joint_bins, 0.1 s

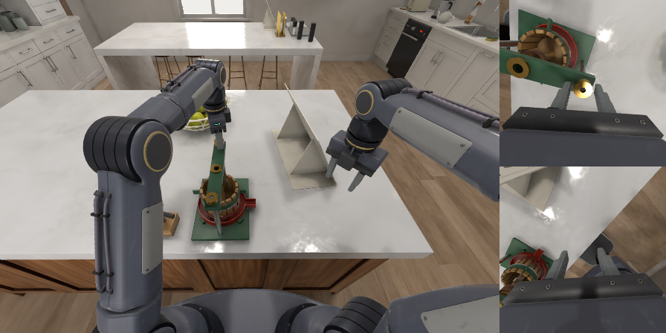R joints -32 3 -22 98 -19 83 59, 381 -239 278, 0 0 -100, -72 -70 0, 53. L joints -28 46 -20 53 -5 87 117, 582 103 242, 1 0 -100, 97 23 0, 43. Torso joints 589. Base. Head 0 47. Camera 53 -1 682, 68 0 -73, 0 -100 0

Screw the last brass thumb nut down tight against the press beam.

128 128 128 128 128 128 128 124 124 129 120 128 134 127 166 101 128 128 128 128 128 128
